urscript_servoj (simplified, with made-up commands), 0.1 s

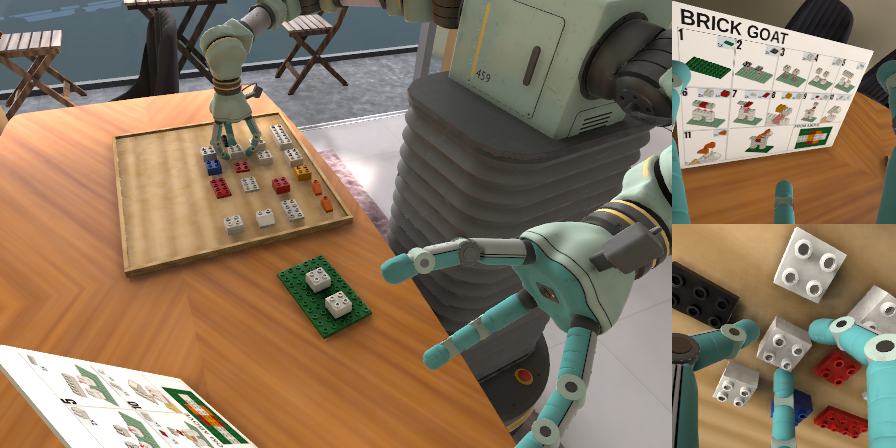R joints 76 63 -92 95 -125 91 98, 472 -411 768, 0 0 -100, 5 100 0, 45, tips 0 -30 146, 27 15 147, -26 15 146. L joints -37 98 38 130 -161 54 24, 539 398 1049, 92 -2 -39, 30 -57 76, 142, tips 0 82 147, 71 -41 147, -71 -41 147. Torso joints 288. Base. Camera 718 524 1345, -38 -66 -65, -88 47 4
right: servoj([1.3344, 1.1064, -1.6027, 1.6519, -2.1731, 1.5946, 1.7148])
right: rq_move(175)
right: set_thumb([0.000, -0.030, 0.146])
right: set_index([0.027, 0.015, 0.147])
right: set_middle([-0.026, 0.015, 0.146])
left: servoj([-0.6463, 1.7017, 0.6555, 2.2730, -2.8139, 0.9345, 0.4126])
left: rq_move(0)
left: set_thumb([0.000, 0.082, 0.147])
left: set_index([0.071, -0.041, 0.147])
left: set_middle([-0.071, -0.041, 0.147])
set_torso([0.288])
set_base([0.000, 0.000, 0.0000])

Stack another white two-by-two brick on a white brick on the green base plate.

right: rq_move(187)
right: set_thumb([0.000, -0.026, 0.146])
right: set_index([0.023, 0.013, 0.147])
right: set_middle([-0.023, 0.013, 0.146])
set_base([0.000, 0.000, 0.0002])
